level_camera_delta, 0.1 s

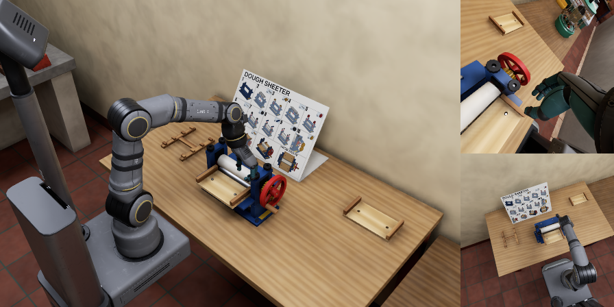R 13 978 1093, -20 96 21, 68 29 -67, 26, tips 13 20 104, 18 58 105, 3 58 105. Base. Camera 2015, -2 64 77, 100 3 0

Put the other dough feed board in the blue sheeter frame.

R500497501500500500501t500500500i500500500m500500500
